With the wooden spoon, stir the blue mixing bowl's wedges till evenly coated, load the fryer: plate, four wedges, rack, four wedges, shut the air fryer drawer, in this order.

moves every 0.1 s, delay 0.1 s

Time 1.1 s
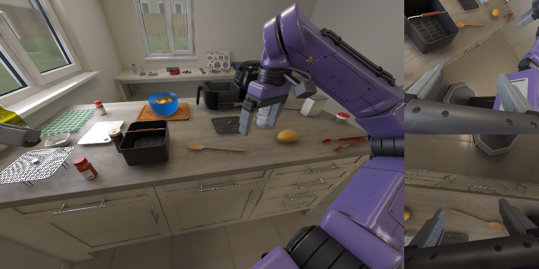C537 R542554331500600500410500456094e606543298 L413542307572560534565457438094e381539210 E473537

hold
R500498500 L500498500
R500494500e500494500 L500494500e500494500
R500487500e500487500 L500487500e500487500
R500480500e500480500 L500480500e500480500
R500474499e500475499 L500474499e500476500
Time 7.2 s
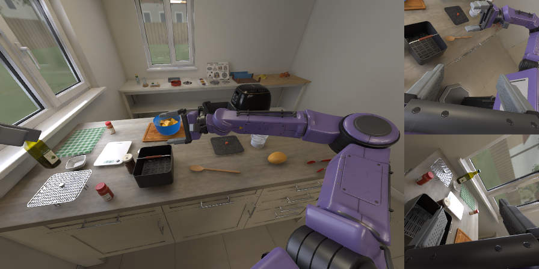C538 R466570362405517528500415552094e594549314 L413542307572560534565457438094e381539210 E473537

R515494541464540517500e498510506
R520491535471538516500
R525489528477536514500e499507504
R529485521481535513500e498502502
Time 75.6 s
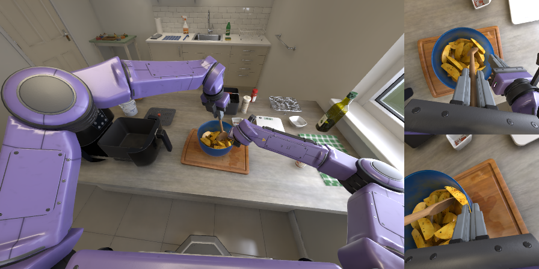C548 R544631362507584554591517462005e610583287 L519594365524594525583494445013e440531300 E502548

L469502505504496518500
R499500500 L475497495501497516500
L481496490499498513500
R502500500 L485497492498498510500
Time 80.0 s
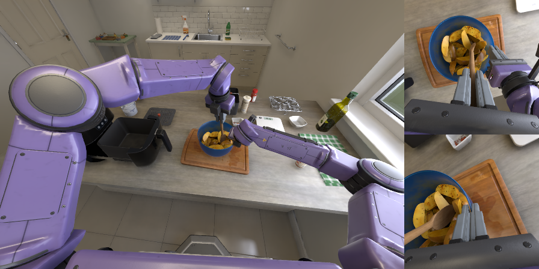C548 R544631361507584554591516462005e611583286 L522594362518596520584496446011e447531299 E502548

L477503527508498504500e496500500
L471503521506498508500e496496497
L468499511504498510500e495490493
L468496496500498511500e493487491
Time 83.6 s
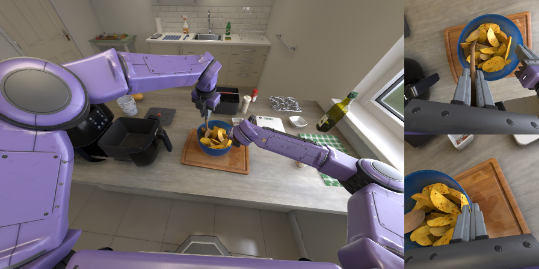C548 R544631361507584554591517463005e611583286 L505593362500598520585511448011e444526295 E502548

L506497470488501500500
L514498471488501497500
L523500478490501493500
L530501486492501490500
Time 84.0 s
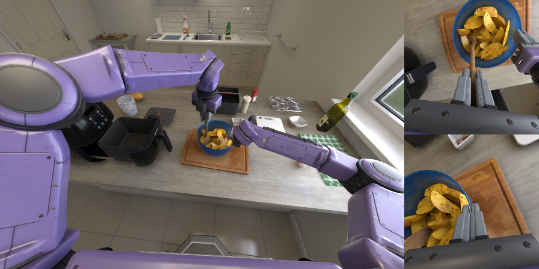C548 R544631361507584554591517463005e611583286 L508593352502600508584503446011e444525294 E502548

L532503496495501487500
L533504505499501487500e505512509
L530505515502501488500
L525506523505501490500
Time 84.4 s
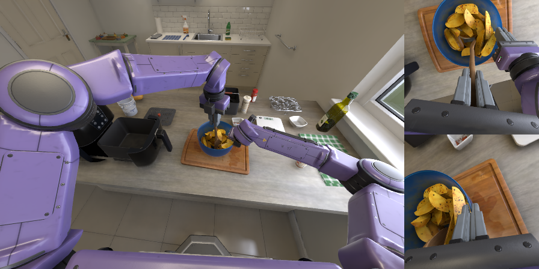C548 R544631361507584554591516462005e611583286 L517594352511599506584494446011e447529297 E502548

L517505528507501492500
L508506533510500494500
L497504533510500497500
L484502530510498502500
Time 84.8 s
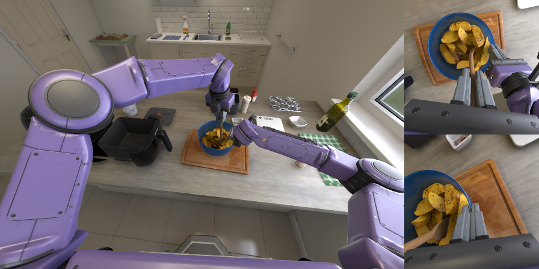C548 R544631361508584554591516462005e610583286 L522596363517597516584494445011e449533300 E502548

L474499522508498507500
L467499514507497511500
L466499504504497513500
R499500500 L466496493500497513500
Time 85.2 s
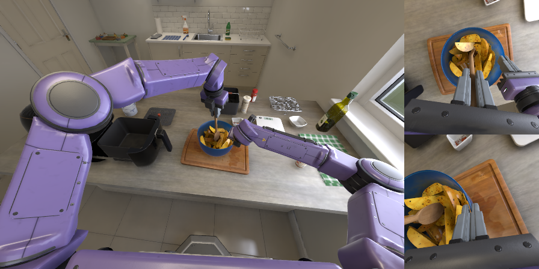C548 R544631362507584554591517462005e611583286 L514595368511597521585502447011e447532299 E502548

R500500500 L468496484497498514500
L476495476494499512500
L488496469490500508500e502488490
L497497467488500504500e504492493
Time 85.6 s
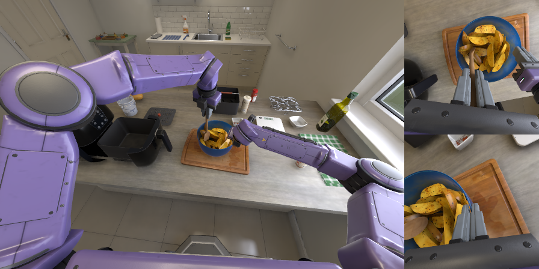C548 R544631362507584554591517463005e611583286 L506593363502598517585508448011e444527295 E502548

L508497469488500500500
L517500473489501496500
R501500500 L525501482492501492500
L530502492496501489500
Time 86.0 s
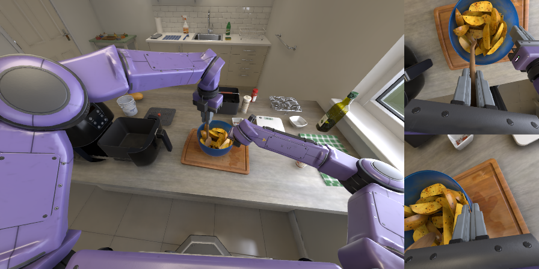C548 R544631361507584554591517462005e611583286 L509592352502600504584500446011e445526295 E502548

L532503502500501488500
L531504512504501488500
L527505520507501490500
L519505528510500492500
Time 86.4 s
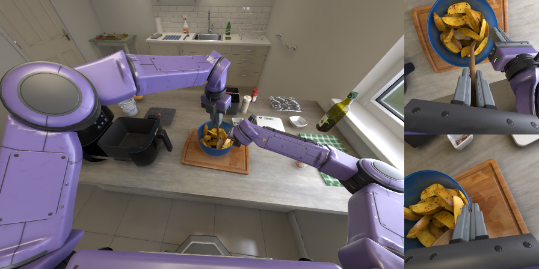C548 R544631361507584554591517462005e611583286 L519594353514599504583490446011e448530298 E502548

L509505532512499496500
L499505534512498499500
L488506534513497504500
L476507532513496509500
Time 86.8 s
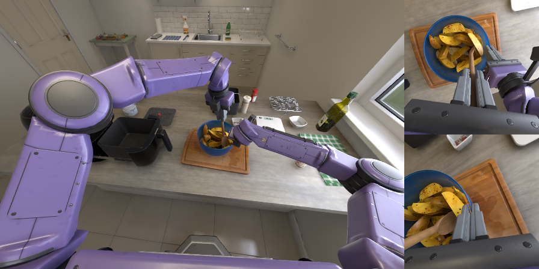C548 R544631362507584555591517462005e611583287 L523593363521597512583489445011e449533301 E502548

L469508523511496514500
L467499509505498512500
L467496496501498512500
L468495485496498512500e497484489
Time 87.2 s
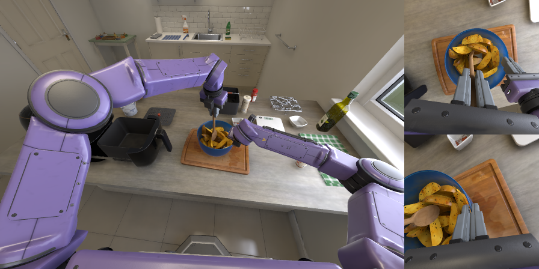C548 R544631361507584554591517463005e610583286 L512594368508597523585505447011e447530298 E502548

L472496477493498512500e501484488
L478496471490499512500
L491497468489499508500
L505497468489500502500
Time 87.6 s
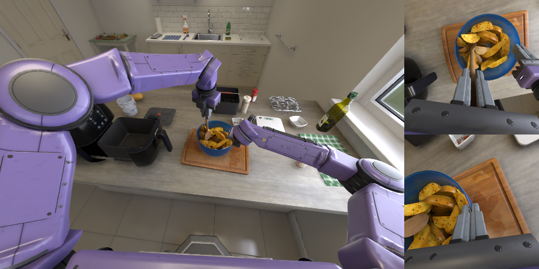C548 R544631361507584554591517463005e611583286 L505593360500599514585507447011e446526294 E502548

L514499471489501497500
L522500477490501494500
L528501487494501490500
L532503498498501488500
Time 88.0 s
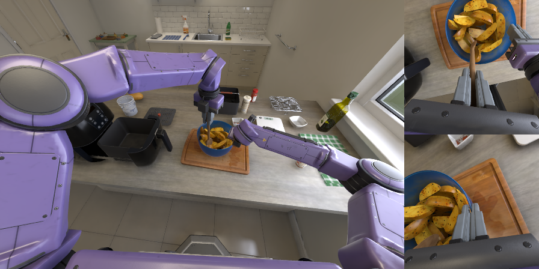C548 R544631361507584554591517462005e611583286 L512593351506600503584497446011e446526295 E502548

L531504508502501488500
L529505516505501490500
L522505524508500492500
L514504530510499495500
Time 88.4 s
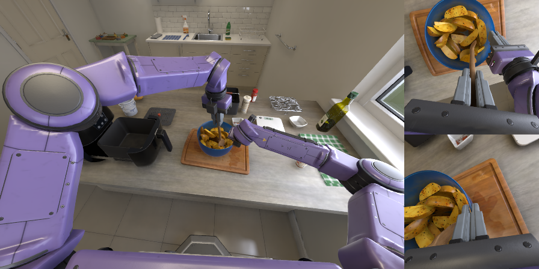C548 R544631361507584554591517462005e611583286 L521594354516599506583490445011e448531298 E502548

L503503533512499498500
L493504535513498502500
L481505531512497506500
L473502521508497510500e504494495
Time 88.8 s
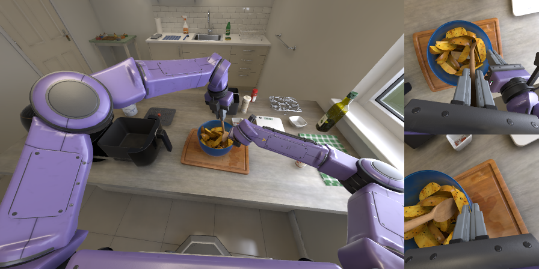C548 R544631362508584554591516462005e611583286 L521595365518597518584495446011e450533299 E502548

L468498511505497511500e500489492
L464498501502497513500
L467499493499497513500
L474498488497498511500
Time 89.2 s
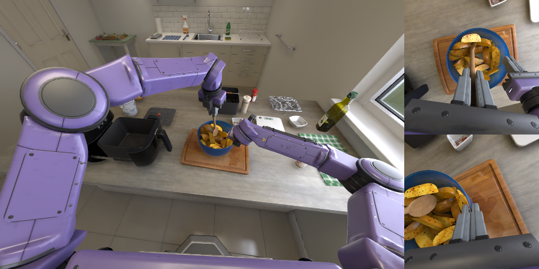C548 R544631362507584554591517462005e611583286 L511595368507597522585506448011e448529297 E502548

L483497488497499508500
hold
L492500497
hold
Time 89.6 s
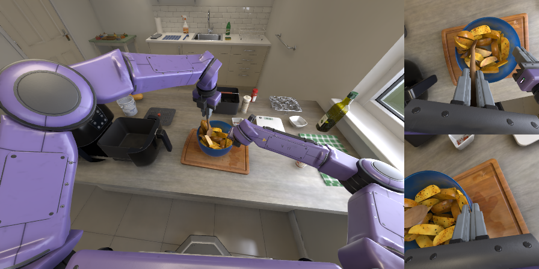C548 R544631362506584554591517463005e611583286 L507594365503598519585507447011e446527296 E502548

hold
L502500496500498505500
L509499492499498506500
L515497489
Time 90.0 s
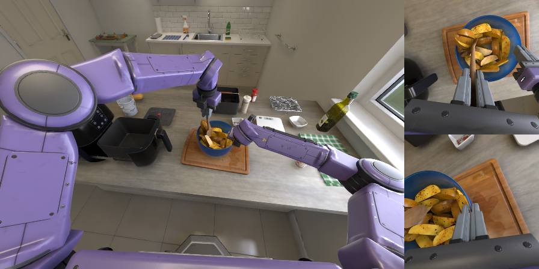C548 R544631361507584554591517463005e611583286 L509593363500598518585510448011e448527295 E502548

L518497487498499504500
L520497487
L519497488499500501500
L519497488499500501500
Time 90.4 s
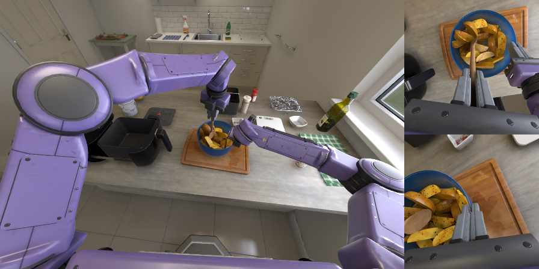C548 R544631361507584554591517462005e611583286 L514593359497598517585512449011e454527294 E502548

L518497490
L513498493499500500500
hold
L501500499
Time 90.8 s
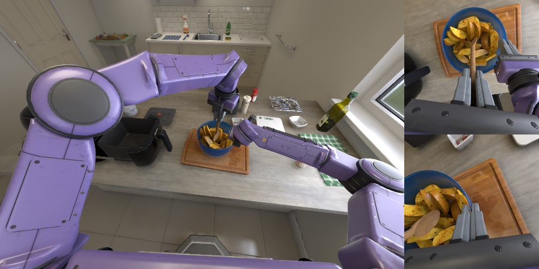C548 R544631361507584554591517462005e611583286 L519592356496599516585512449011e457528294 E502548

hold
hold
L499491500
L499482501
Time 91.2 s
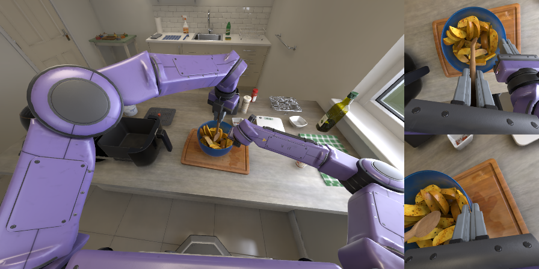C548 R544631361507584554591517462005e611583286 L519591356496599516585511448011e457528293 E502548

L498475502
L497473502
L496468503
L494464503
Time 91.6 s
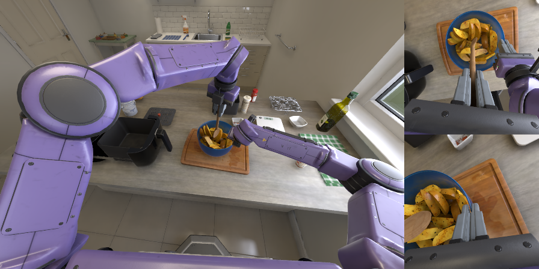C548 R544631361507584554591517462005e611583286 L518582357496599516585511449011e458526292 E502548

L494465504
L495471503
L497482502
L499492501
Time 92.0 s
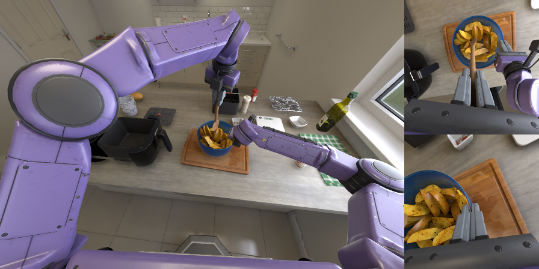C548 R544631361507584554591517462005e611583286 L516571358496599516585511449011e459524290 E502548

hold
hold
L500500500
R500500500501500501527
hold
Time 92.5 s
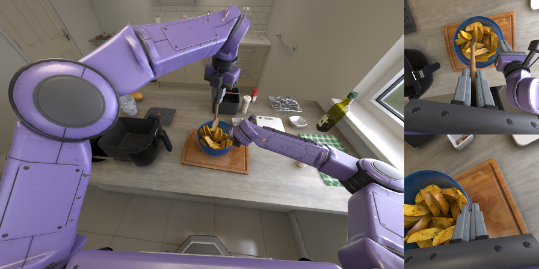C548 R544631361507584554591517462005e611583286 L516570358496599516585512449011e459524290 E502548

R500501500
hold
R500500500500500500500
hold
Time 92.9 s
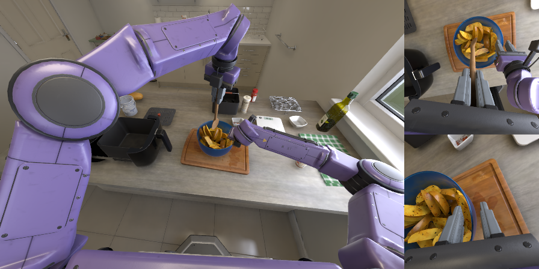C548 R544631361506583555591518463032e611583286 L516570358496599516585512449011e459524290 E502548

R500498499 L500500500499500499500
R500487495 L500500501496500495500
R499473489500500500525 L499500503492501490500
R497457483500498499500 L497499504489501485500
R495449479501494499500 L496499503488501483500
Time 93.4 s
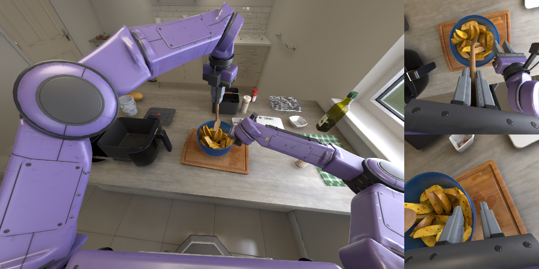C548 R543621357506583555592517464057e612579285 L515570359509599506585495447011e456527293 E502548

R493450480502488498500 L496499502487501483500
R492455483503483497500 L496499501487501483500
R492462486504479496500 L496499500487501483500
R492466489504478495500e509492490 L495498499487501483500e481510510
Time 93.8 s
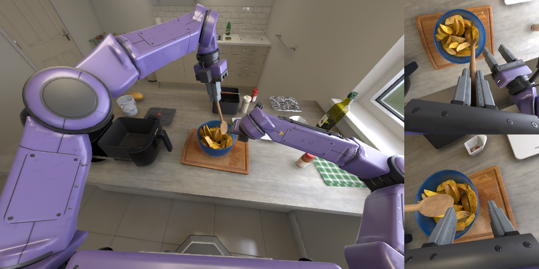C548 R541605351497581559598515485057e616572282 L514570359529595489581469449011e449531298 E502548

R491468489504478495500 L494498498488502483500
R490468489504478496500 L493497497488502483500
R490468488504478496500 L492497495487501483500
R491469488504478496500 L492497494487501483500
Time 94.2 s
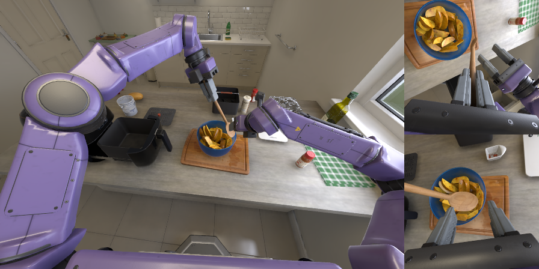C548 R538595348487579560599510509057e619570278 L512569359546586476572449453011e442535302 E502548

R491468488505478496500 L491497493487501483500
R492469488505478496500 L490496492487501483500
R492468488504478496500 L489496491487501483500
R491469487504478496500 L488496490487501483500
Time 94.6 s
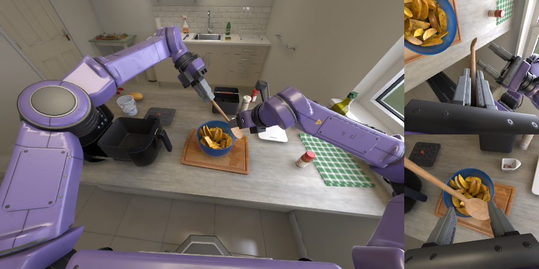C548 R535584344474576559593503536057e621567275 L508568356562569463559428463011e433540304 E502548

R491469487504478496500 L487496489487502483500
R491469487504478496500 L486496488487502483500
R492468487504478496500 L486495487487502483500
R492469487504478496500e498494501 L485495486488501484500
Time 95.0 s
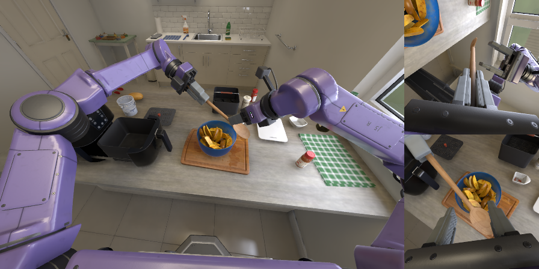C548 R532573339463575554580496560057e621563274 L504567352573548452541412475011e423546305 E502548

R492469487504478496500e497495502 L485495486488501485500e471521498
R491470487505478496500 L486495487489501486500
R492470487504479496500 L490497491493501490500
R493474488504481497500
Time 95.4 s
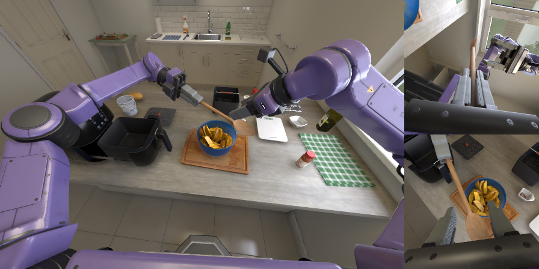C548 R529560334452575546558488580057e621561275 L499565347580528446525404487011e414552304 E502548

R496482492502488498500
R499492496501494499500
hold
hold
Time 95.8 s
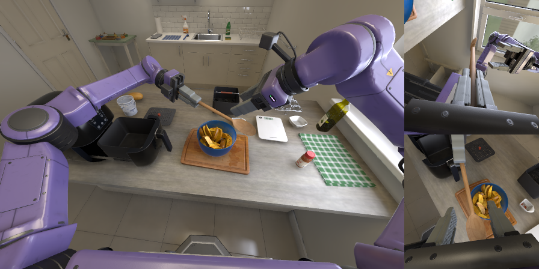C548 R528557332449575543551486585057e619559276 L499565347579527446524404487011e413553304 E502548

hold
hold
hold
hold
R500501499 L501500499
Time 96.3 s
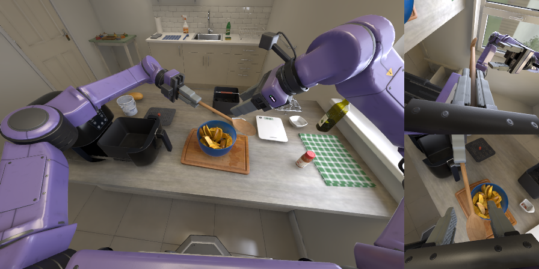C548 R528557332449575543551486585057e619559276 L499565347579527446524404487011e413553304 E502548

hold
hold
R500500500
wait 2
R495507504 L501499502499500500500
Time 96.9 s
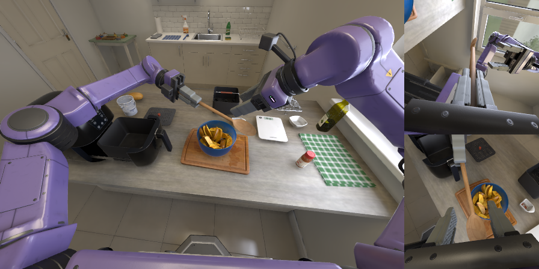C548 R528557332449575543551486585057e620559275 L499565347579527446524404487011e413553304 E502548

R490515509 L502499504499501500500
R485522512 L502500504
R484523513
R485521512
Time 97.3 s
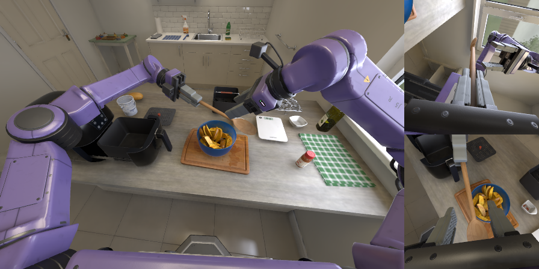C548 R523564336449575543551486585057e618561278 L499565348579527445524404488011e415553305 E502548

R487518510
R488516509
R490515508
R493510506
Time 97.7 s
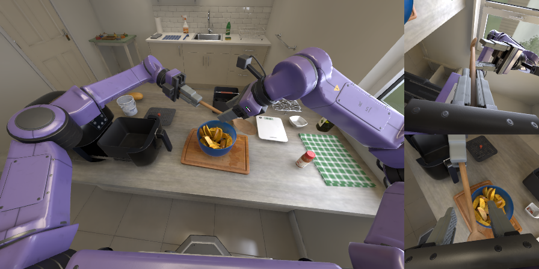C548 R519570340449575543551486585057e615563282 L499565348579527445524404488011e415553305 E502548

R497505503
hold
R500500499500500500460
R500500499500500500460
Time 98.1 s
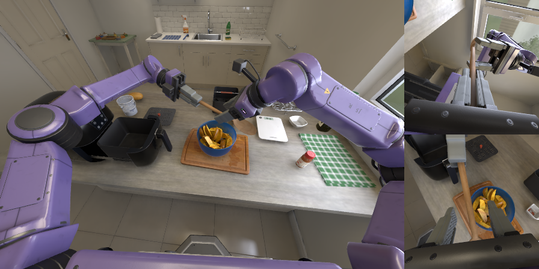C548 R518571340449575543551486585045e615563282 L499565348579527445524404488011e415553305 E502548

R500500499500500500460
R500500500500500500483
hold
hold
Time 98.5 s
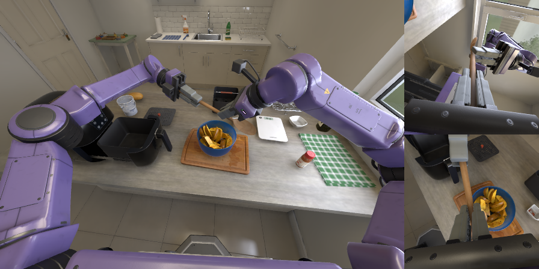C548 R518571340449575542550486585010e615563282 L499565348579527445525404488011e415553305 E502548

hold
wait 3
L500500500500500500533
hold
hold
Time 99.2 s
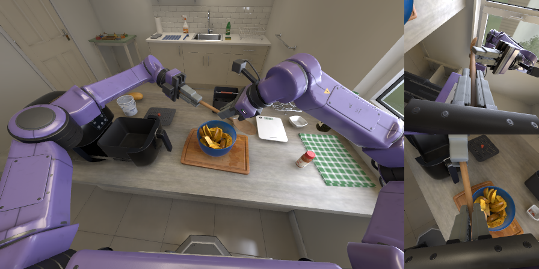C548 R518571340449575542551486585010e615563282 L499565348579527445525404488034e415553305 E502548

hold
hold
hold
L494498503
L483494509
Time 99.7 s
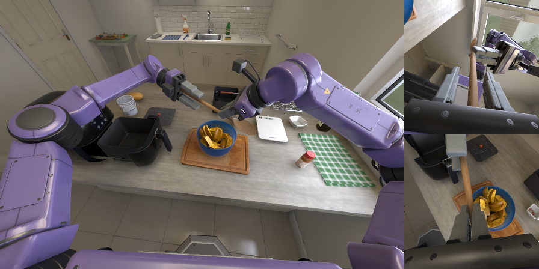C548 R518571340449575543551486585010e615563282 L499565349579527445525404488044e415553305 E502548

L469489516501499500500
L456486522
L452484522504498502500
L456486515509496506500
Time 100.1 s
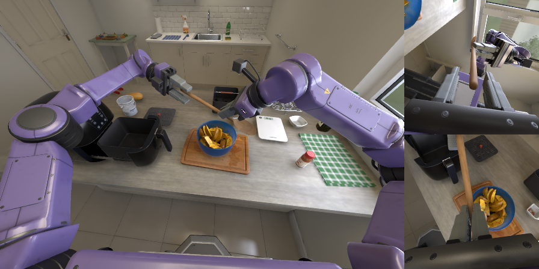C548 R518571340449575543551486585010e615563282 L486561356579529446525404486044e416553305 E502548

L466488506514494509500
L474491498516492511500
L481492493517492512500
R500499499 L484494491517492512500
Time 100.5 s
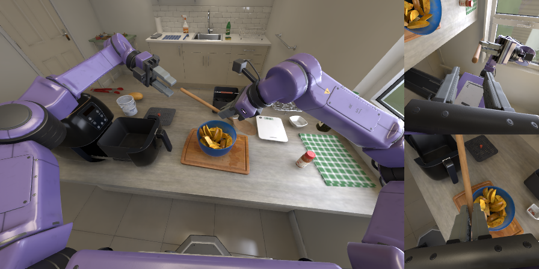C548 R518571340449575543551486585010e615563282 L475557357579547460538412472044e408546299 E502548

L487495491517492512500
L487495492517491512500
L488494492517491512500
L487494491518492512500
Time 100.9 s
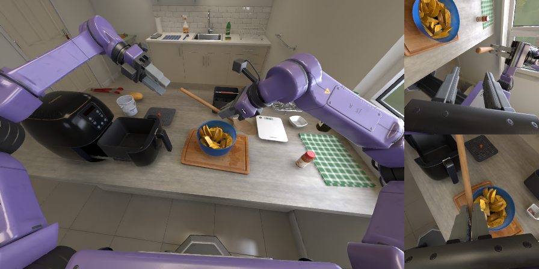C548 R518571340449575543551486585010e615563282 L470555354574564480554426460044e397541289 E502548

L487494491517492512500
L487494491517492512500
L487493491517492512500
L487493491517492512500
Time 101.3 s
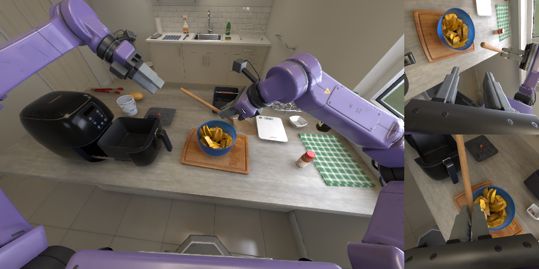C548 R518571340449575543551486585010e615563282 L466553351564576503568445452044e390537280 E502548

L486493491517492512500
L486492491517491512500
L486492492517491512500
L486492492517492512500
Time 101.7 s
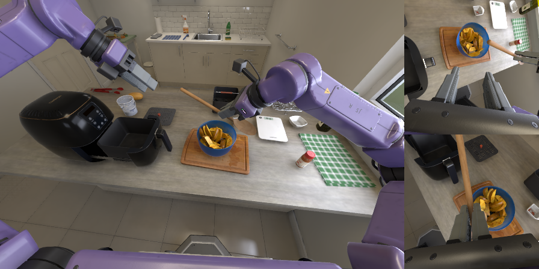C548 R518571340449575543551486585010e615563282 L460550347549582529581469450044e385536271 E502548

L486492492517492512500
L486491491517492512500
L487491491516492512500e490506486
L487491492515492511500e490509491
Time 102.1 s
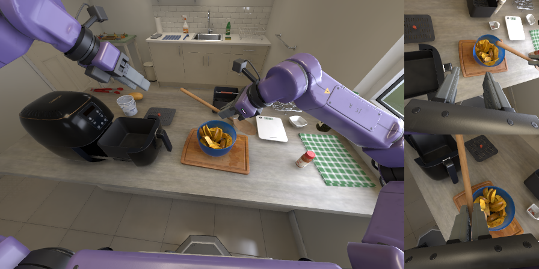C548 R518571340449575543551486585010e615563282 L455547344534579551589491454044e381537264 E502548

L490493494512494508500e493509496
hold
hold
L500500500
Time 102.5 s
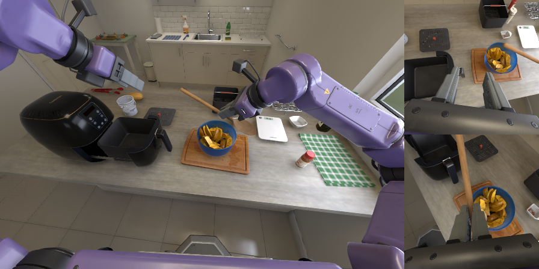C548 R518571340449575543551486585010e615563282 L453546343528576558591499458044e379539263 E502548

hold
hold
B501500503
B506500511
B513500524
